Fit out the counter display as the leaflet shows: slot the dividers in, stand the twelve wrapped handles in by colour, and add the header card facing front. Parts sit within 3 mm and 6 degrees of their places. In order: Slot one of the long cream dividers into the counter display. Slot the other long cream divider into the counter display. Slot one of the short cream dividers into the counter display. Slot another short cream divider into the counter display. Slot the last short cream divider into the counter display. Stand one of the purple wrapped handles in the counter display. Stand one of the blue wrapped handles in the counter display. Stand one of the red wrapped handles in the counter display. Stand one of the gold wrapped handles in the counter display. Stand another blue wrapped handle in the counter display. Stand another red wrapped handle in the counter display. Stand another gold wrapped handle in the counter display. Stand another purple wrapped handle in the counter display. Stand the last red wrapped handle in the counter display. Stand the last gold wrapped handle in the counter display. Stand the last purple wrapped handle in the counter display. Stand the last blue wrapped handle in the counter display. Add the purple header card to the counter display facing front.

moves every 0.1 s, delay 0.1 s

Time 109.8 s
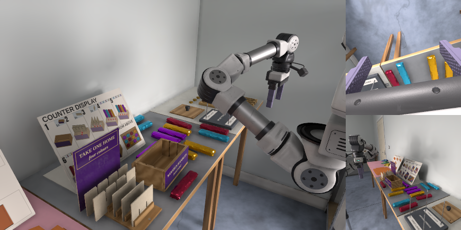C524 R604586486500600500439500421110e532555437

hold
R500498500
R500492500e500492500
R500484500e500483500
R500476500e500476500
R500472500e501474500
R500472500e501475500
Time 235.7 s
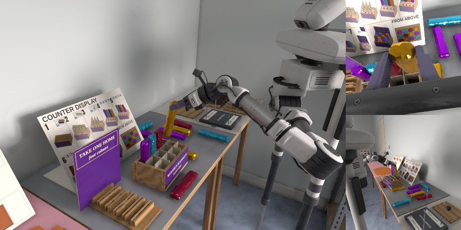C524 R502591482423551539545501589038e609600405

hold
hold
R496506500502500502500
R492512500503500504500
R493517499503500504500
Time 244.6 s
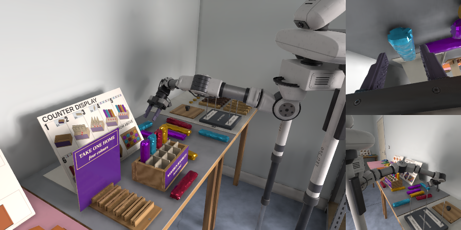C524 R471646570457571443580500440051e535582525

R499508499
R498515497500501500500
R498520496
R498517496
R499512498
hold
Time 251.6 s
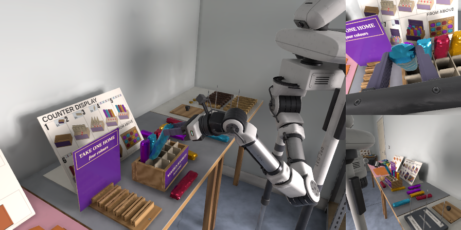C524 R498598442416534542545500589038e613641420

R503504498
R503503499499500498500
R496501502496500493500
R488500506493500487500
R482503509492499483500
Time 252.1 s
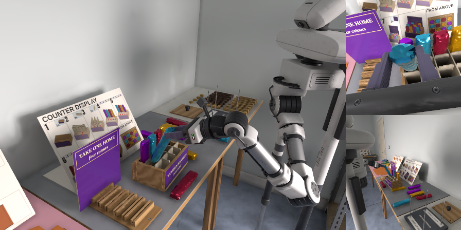C524 R497599443418541541545500589038e611636416

R479508509491499482500
R479516510491500482500
R481521509492500483500
R489516506495500489500
R496507502
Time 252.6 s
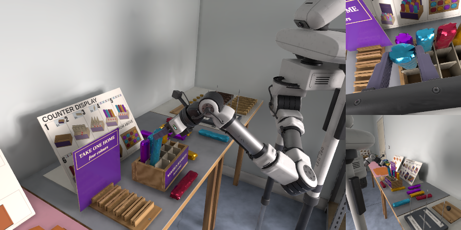C524 R488606448435568533545500589038e598618411

hold
hold
R498514501499500498500
R496526502498500497500
R496529502498500496500
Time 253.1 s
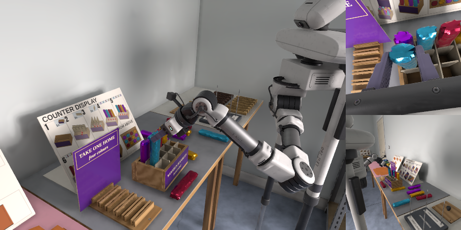C524 R487610448437571532545500589038e597620412

R497521502498500497500
R499511501
hold
R500500500
hold
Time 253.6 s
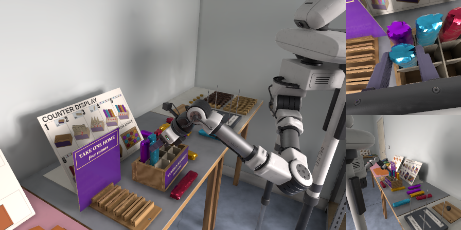C524 R486618448439573530545501589038e597621412

hold
R500500500
R500501500
R500503501
R500503501500500500510
R500502500500500500505
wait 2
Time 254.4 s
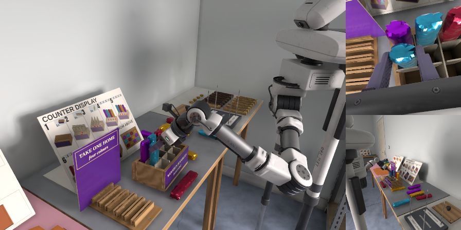C524 R486619449439573530545501589046e597622412

hold
hold
hold
hold
hold
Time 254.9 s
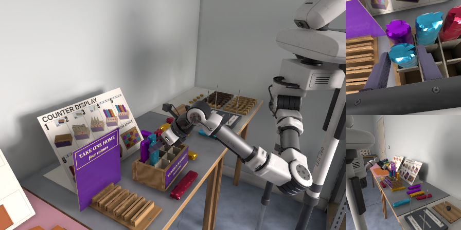C524 R486619449439573530545501589043e598622412

hold
hold
hold
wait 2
R504487498
R507475496501500500507
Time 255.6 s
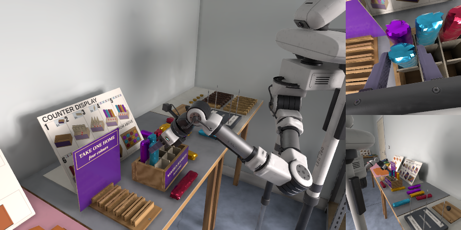C524 R486618449439573530545501589043e598621412

R510471493502499498500
R510479490503497495500
R509491486505493492500
R508500483507490488500
R508505483508489486500
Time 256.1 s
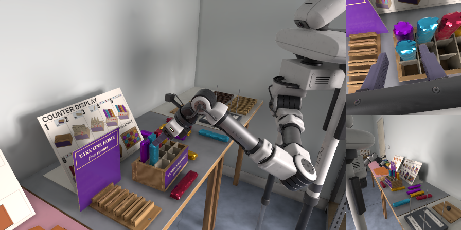C524 R490609444443576530539493592050e598614410

R508504483508488486500
R509504484508488486500
R509503484507488486500
R508503485507488485500
R508503485507488485500
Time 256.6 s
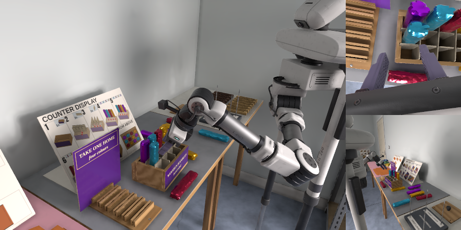C524 R494610435457585531515473595050e597607409

R508502485507488486500
R508503485507488486500
R508504486506488486500e496486499
R507507487505488485500e499480498
R507509490504487486500e499481498
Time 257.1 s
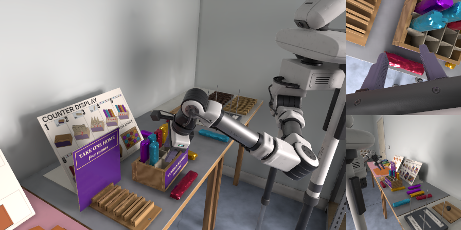C524 R498612428472590534487462592050e595600408

R506511492503487486500e499483499
R505514494502487486500e497483500
R504516495501487485500e494485501
R504518497501486485500
R503520498501486485500e492490501
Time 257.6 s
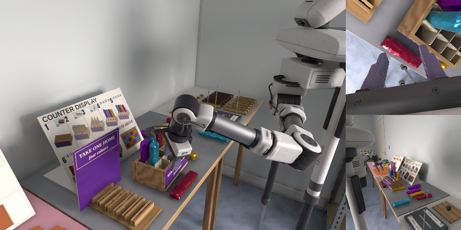C524 R501619424488594533457466584050e593593408

R503518497500487486500
R504517497500487486500
R504518498500487485500
R503518498500486485500
R503518498500486485500
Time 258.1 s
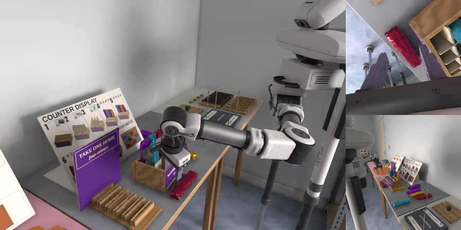C524 R502628423505594532432480570050e588591410

R504517498500486486500
R504517498500487486500
R503516499500488486500
R502511500500492491500
Re497475501
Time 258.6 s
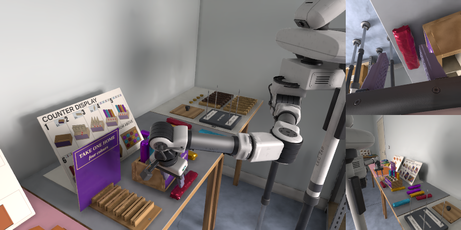C524 R504636422520591535415499552050e581592413

R501500499
Re500474500
Re500475501
hold
hold
R501509505504500497500e495502502
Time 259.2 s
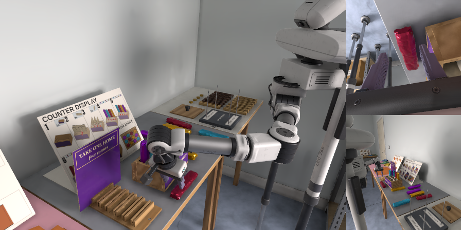C524 R504637422521591535414500551050e582592412

R503518510509500494500e493504504
R504524513512500492500e490505505
R504521512511500493500e489504505
R502514508507500496500
R501503503
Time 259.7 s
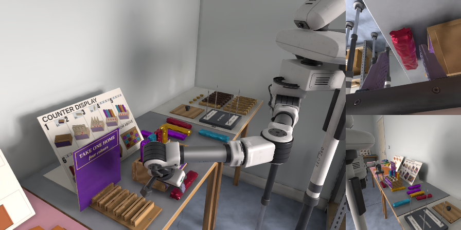C524 R505645427529582548414501551050e577594415

hold
hold
hold
R501508501e501499500
R502515503e501497499
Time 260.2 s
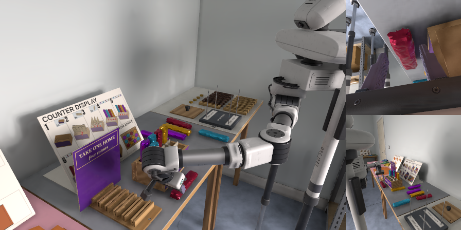C524 R506647427529582549414500551050e578594415

R502520504e501500500
R502519503
R501509502
R501506501
hold
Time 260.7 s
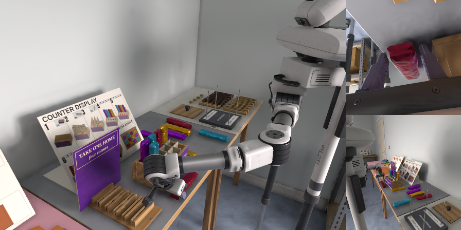C524 R507654429530582549414500551050e578595414

R499500499500500500496
hold
R500500500
hold
hold
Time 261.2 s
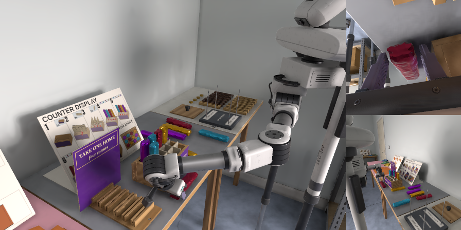C524 R506654429530582549414500551046e578595415

R500500500500500500496
hold
R500500500500500500496
hold
R500500500500500500496
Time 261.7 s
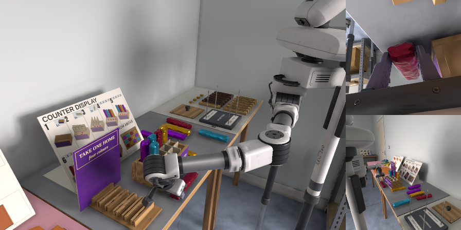C524 R506654429530582549414500551039e578595415

hold
R500500500500500500496
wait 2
R500487500500501501500e504497497
R501475500500501504500
R502469500500503508500
R502471500500505512500
